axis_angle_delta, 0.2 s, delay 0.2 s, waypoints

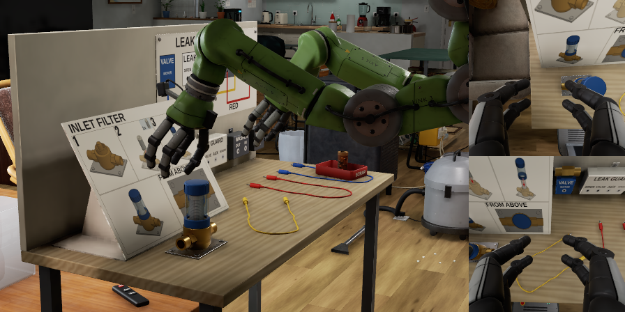R 596 -113 199, 57 3 -82, 4 -100 0, 50, tips 18 -33 147, 18 33 147, -18 32 146, -18 -33 146. L 593 259 200, 39 7 -92, -6 -99 -10, 55, tips 18 36 146, 18 -35 146, -18 -35 146, -18 35 146. Base. Camera -163 1387 511, 47 -86 -21, -88 -48 0

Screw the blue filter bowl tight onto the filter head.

right position: 0.1 0.0 -0.1; rotation: -0.05 0.39 0.92 0.7; thumb: 0.0 0.0 0.0; index: 0.0 0.0 0.0; middle: 0.0 0.0 0.0; ring: 0.0 0.0 0.0
left position: -0.2 3.6 0.7; rotation: -0.03 -0.85 0.52 9.9; gripper: 5.5; thumb: 0.1 0.1 0.0; index: 0.0 0.0 0.0; middle: 0.0 -0.1 0.0; ring: 0.0 0.1 0.0
base: 0.0 0.0 0.0
